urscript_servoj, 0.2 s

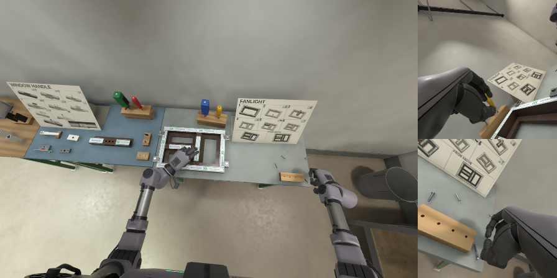R joints -10 37 70 48 -28 -10, 370 -567 48, 0 0 -100, 99 -14 0, 0, tips 17 37 105, 22 54 105, 5 43 72, -11 40 64, -27 37 58. L joints -14 6 94 107 -43 -111, 432 95 163, 63 -49 -60, -38 47 -79, 18, tips 15 -31 124, 22 -64 125, 5 -64 125, -11 -40 66, -27 -37 60. Torso joints 707. Base. Camera 216 4 945, 36 3 -93, 8 -100 0
servoj([-0.1668, 0.6389, 1.2203, 0.8312, -0.4877, -0.1806]) # right
rq_move(255) # right
set_thumb([0.017, 0.037, 0.105]) # right
set_index([0.022, 0.054, 0.105]) # right
set_middle([0.005, 0.043, 0.072]) # right
set_ring([-0.011, 0.040, 0.064]) # right
set_little([-0.027, 0.037, 0.058]) # right
servoj([-0.2358, 0.1125, 1.6394, 1.8653, -0.7526, -1.9312]) # left
rq_move(208) # left
set_thumb([0.015, -0.031, 0.124]) # left
set_index([0.022, -0.064, 0.125]) # left
set_middle([0.005, -0.064, 0.125]) # left
set_ring([-0.011, -0.040, 0.066]) # left
set_little([-0.027, -0.037, 0.060]) # left
set_torso([0.707])
set_base([0.000, 0.000, 0.0000])

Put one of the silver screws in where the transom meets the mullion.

servoj([-0.1671, 0.6388, 1.2213, 0.8300, -0.4882, -0.1793]) # right
rq_move(236) # right
set_thumb([0.016, 0.030, 0.109]) # right
set_index([0.022, 0.062, 0.109]) # right
set_middle([0.005, 0.043, 0.074]) # right
set_ring([-0.011, 0.040, 0.066]) # right
set_little([-0.027, 0.037, 0.060]) # right
servoj([-0.2054, 0.0174, 1.5361, 1.9408, -0.8194, -2.2142]) # left
rq_move(207) # left
set_thumb([0.015, -0.030, 0.124]) # left
set_ring([-0.011, -0.040, 0.067]) # left
set_little([-0.027, -0.037, 0.059]) # left
set_base([0.000, 0.000, -0.0002])
